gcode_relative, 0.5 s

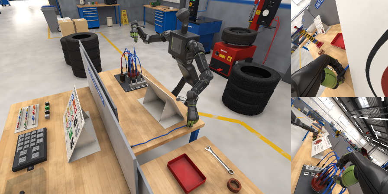R 439 -245 1206, 20 41 -89, 39 80 46, 26, tips 15 26 124, 24 67 125, 6 68 125, -10 41 66, -21 39 59. L 450 702 845, 0 -1 -100, -46 -89 1, 12, tips 15 -33 124, 24 -62 126, 7 -58 125, -10 -40 60, -21 -40 55. Base. Camera 1115 1296 1708, -37 -72 -59, -89 46 0

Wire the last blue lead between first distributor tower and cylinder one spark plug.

T1 G91 G1 X0.0 Y0.0 Z0.0 A0.0 B0.0 C0.0 S25.9
T2 G91 G1 X-14.8 Y-0.9 Z2.5 A0.0 B0.0 C0.0 S0.0
T2 M100 (ring) 0.1 -1.0 -1.5
T2 M100 (little) -0.3 -1.5 -2.8
